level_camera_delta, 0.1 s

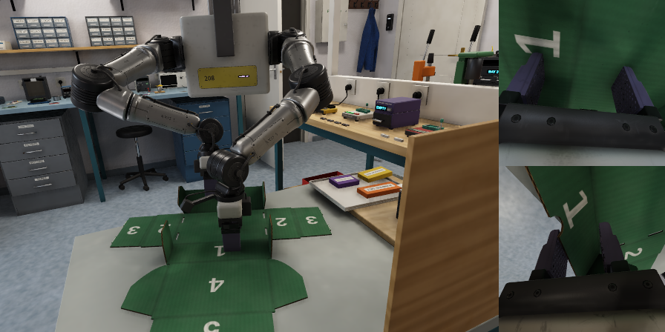R -126 376 829, 0 97 -26, 2 -26 -97, 41. L -61 415 653, 0 100 0, -1 0 100, 84. Camera 429, -2 34 94, 100 5 0

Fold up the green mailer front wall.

R500498481520501500460 L500508504500500500501
